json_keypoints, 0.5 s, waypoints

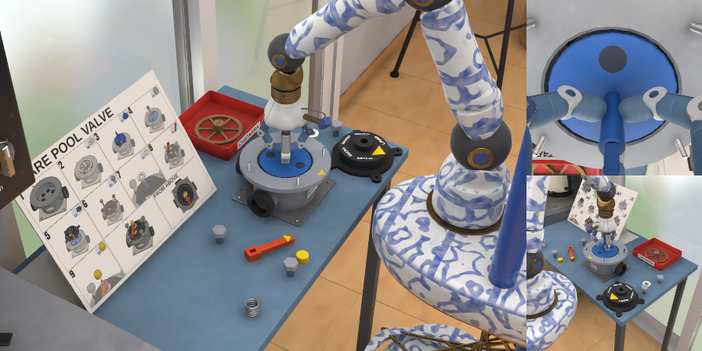R 445 57 105, 0 0 -100, 50 87 0, 11, tips 0 -15 131, 11 6 132, -11 6 132. Base. Camera -188 1262 1195, 38 -66 -64, -87 -49 0
{"arm": {"points": [445.1, 56.7, 225.5, 437.3, 43.2, 105.4, 453.0, 70.4, 105.5], "thumb": [0.0, -15.4, 131.4], "index": [11.2, 6.5, 132.0], "middle": [-11.3, 5.8, 131.7]}, "base": [0.0, 0.0, 0.000]}

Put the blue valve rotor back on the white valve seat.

{"arm": {"points": [444.9, 56.7, 237.6, 433.1, 36.2, 117.5, 456.8, 77.4, 117.6], "thumb": [0.0, -22.8, 131.5], "index": [18.6, 11.4, 132.1], "middle": [-18.7, 10.6, 131.8]}, "base": [0.0, -0.1, 0.000]}
